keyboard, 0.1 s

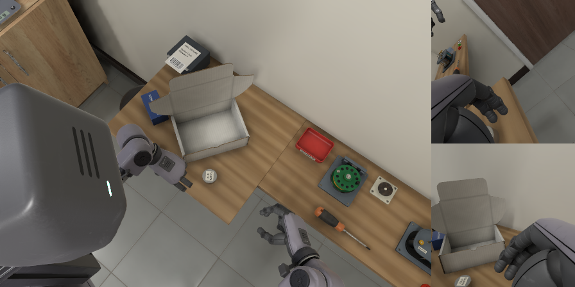R 140 920 133, -62 74 28, 27 -14 95, 30, tips 15 25 124, 22 69 125, 5 69 125, -11 40 66, -27 38 60. L -117 1046 286, 7 99 11, -83 0 56, 74, tips 15 -2 125, 25 -91 125, 5 -91 125, -11 -40 67, -27 -38 60. Base. Camera 1132, 1 93 36, 100 -1 0

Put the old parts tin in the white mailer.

R> x1 L> x1 B -2 -12 -1.0
